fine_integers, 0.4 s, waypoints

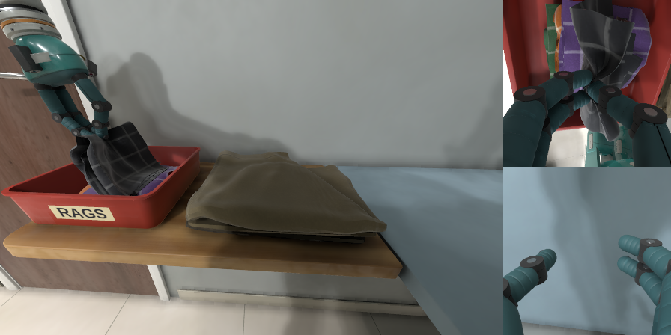R 515 -311 158, -1 -1 -100, 77 64 -1, 59, tips 0 -39 146, 12 38 147, -12 38 147. L 311 467 98, 12 -20 -97, 46 -86 23, 0, tips 0 8 146, 12 -3 147, -12 -3 148. Base. Head 30 25. Camera 182 46 172, 78 45 -42, 50 -87 0
51459,-31149,15825,-13268,-28436,169,5934,0,-3878,14583,1152,3757,14682,-1151,3775,14665,31088,46739,9844,28290,7101,979,0,0,835,14611,1152,-308,14661,-1152,-322,14758,0,0,0,5243,4354

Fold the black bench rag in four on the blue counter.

51449,-31151,15832,-13267,-28435,166,5964,0,-3901,14584,1152,3792,14685,-1151,3769,14670,31936,45223,12480,28512,7165,901,0,0,-2277,12659,1151,1986,13350,-1152,2252,13280,0,-7,-3,5239,4353
